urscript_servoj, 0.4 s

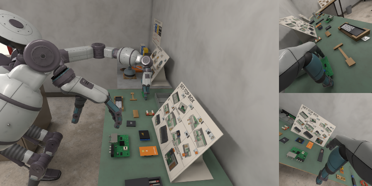R joints 101 68 -22 117 -105 105 -146, 641 -416 290, 0 0 -100, 100 0 0, 119, tips 21 -14 152, 30 130 154, 6 130 155. L joints 127 47 -93 74 124 -68 -64, 854 250 18, 0 0 -100, -10 99 0, 68, tips 21 2 153, 21 -118 155, 9 -54 93. Torso joints 271. Camera 765 -861 655, 4 87 -49, 100 -1 5
servoj([1.7562, 1.1866, -0.3841, 2.0405, -1.8305, 1.8244, -2.5438]) # right
rq_move(0) # right
set_thumb([0.021, -0.014, 0.152]) # right
set_index([0.030, 0.130, 0.154]) # right
set_middle([0.006, 0.130, 0.155]) # right
servoj([2.2211, 0.8185, -1.6313, 1.2924, 2.1658, -1.1951, -1.1193]) # left
rq_move(110) # left
set_thumb([0.021, 0.002, 0.153]) # left
set_index([0.021, -0.118, 0.155]) # left
set_middle([0.009, -0.054, 0.093]) # left
set_torso([0.271])

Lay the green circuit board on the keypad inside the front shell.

servoj([2.2229, 0.8164, -1.6312, 1.2889, 2.1637, -1.1981, -1.1189]) # left
rq_move(137) # left
set_thumb([0.021, -0.007, 0.153]) # left
set_index([0.021, -0.109, 0.155]) # left
